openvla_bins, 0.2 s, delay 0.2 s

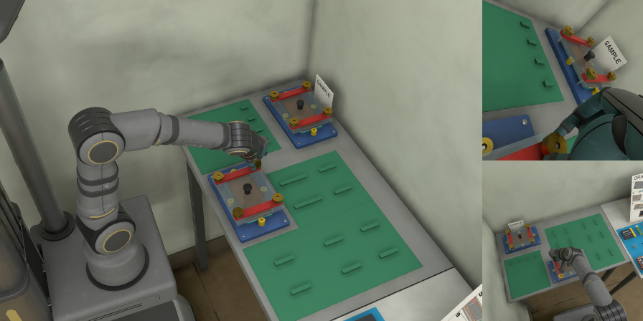R 38 6 1418, 0 66 75, 55 -62 56, 8, tips 9 25 104, 13 54 105, 5 37 54. Base. Camera 1923, 0 -66 -75

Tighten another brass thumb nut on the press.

128 128 128 128 142 142 0 128 128 128 128 128 128 128 128 128 128 128 128
